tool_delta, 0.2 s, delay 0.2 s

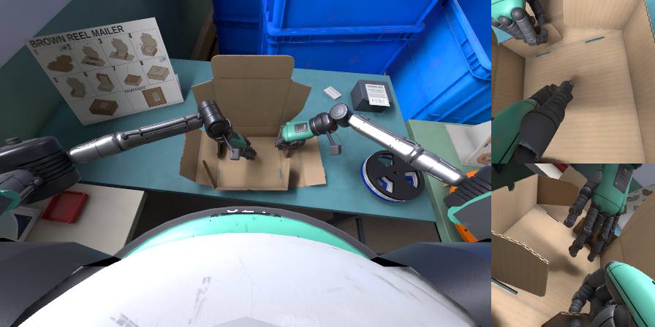R 143 590 349, -15 99 1, -99 -15 7, 0, tips 14 36 106, 20 50 107, 6 45 63, -10 43 56, -22 42 51. L -57 566 290, -35 92 -19, -80 -40 -45, 16, tips 55 -104 74, 27 -143 97, 8 -126 124, -18 -145 97, -40 -123 85. Base. Head 0 63. Camera 626, 0 90 44, 100 0 0

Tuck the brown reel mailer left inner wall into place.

R498498509500501501500t507522486i504480485m500500500r500500500l500500500 L517545449503501497512t500500500i500500500m496475481r500500499 B500500500
